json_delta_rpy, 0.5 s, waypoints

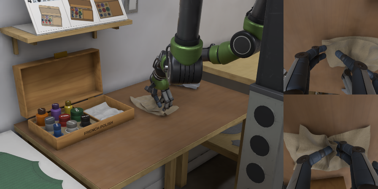R 555 -109 834, -4 13 -99, -100 -2 4, 0, tips 0 -5 137, 12 9 141, -12 8 141. L 462 -50 862, -6 -16 -99, 100 -1 -6, 22, tips 0 20 146, 12 -19 147, -12 -19 147. Base. Camera -586 964 1527, 70 -60 -39, -64 -76 1

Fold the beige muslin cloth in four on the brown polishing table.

{"right": {"position": {"x": 5.8, "y": -0.1, "z": -0.1}, "rotation": {"roll": -0.1, "pitch": 1.0, "yaw": 0.0}, "grip": 0.19, "thumb": {"thumb_x": 0.0, "thumb_y": -16.4, "thumb_z": 8.6}, "index": {"index_x": 0.0, "index_y": 12.2, "index_z": 6.2}, "middle": {"middle_x": 0.0, "middle_y": 10.7, "middle_z": 4.6}}, "left": {"position": {"x": 2.3, "y": 8.5, "z": 6.5}, "grip": 0.24, "thumb": {"thumb_x": 0.0, "thumb_y": 3.8, "thumb_z": 0.3}, "index": {"index_x": 0.0, "index_y": -4.5, "index_z": 0.3}, "middle": {"middle_x": 0.0, "middle_y": -4.2, "middle_z": 0.0}}, "base": {"forward": -0.1, "left": -0.1, "turn_left": 0.0}}
